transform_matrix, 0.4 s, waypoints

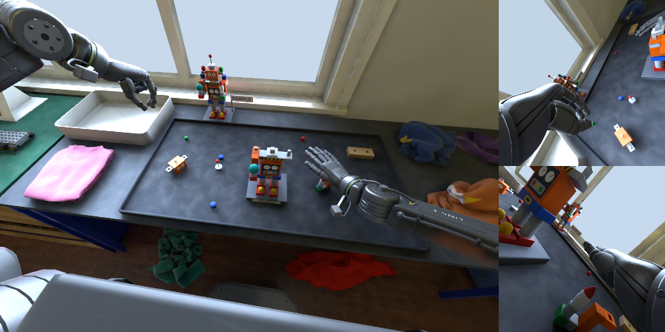R 498 -155 57, 41 24 -88, 76 45 47, 25, tips 46 87 63, 22 121 81, 3 129 86, -15 122 82, -33 103 72. L 495 321 281, 0 0 -100, -87 49 0, 6, tips 13 -30 105, 20 -48 106, 5 -49 105, -8 -34 56, -18 -33 50. Base. Camera 127 11 554, 61 9 -79, 14 -99 0
right matrix: -0.505 0.762 0.406 0.498 0.863 0.446 0.236 -0.155 -0.002 0.470 -0.883 0.057; gripper: 0.025; thumb: 0.046 0.087 0.063; index: 0.022 0.121 0.081; middle: 0.003 0.129 0.086; ring: -0.015 0.122 0.082; little: -0.033 0.103 0.072
left matrix: -0.494 -0.869 0.004 0.495 -0.869 0.494 0.001 0.321 -0.003 -0.003 -1.000 0.281; gripper: 0.006; thumb: 0.013 -0.030 0.105; index: 0.020 -0.048 0.106; middle: 0.005 -0.049 0.105; ring: -0.008 -0.034 0.056; little: -0.018 -0.033 0.050
base: 0.000 0.000 0.000

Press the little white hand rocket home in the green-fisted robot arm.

right matrix: -0.504 0.762 0.406 0.498 0.864 0.446 0.235 -0.155 -0.002 0.469 -0.883 0.019; gripper: 0.024; index: 0.022 0.120 0.081; middle: 0.003 0.128 0.086; little: -0.034 0.102 0.073
left matrix: -0.494 -0.869 0.006 0.495 -0.869 0.494 0.001 0.321 -0.003 -0.004 -1.000 0.281; gripper: 0.005; middle: 0.005 -0.048 0.105; little: -0.018 -0.033 0.051
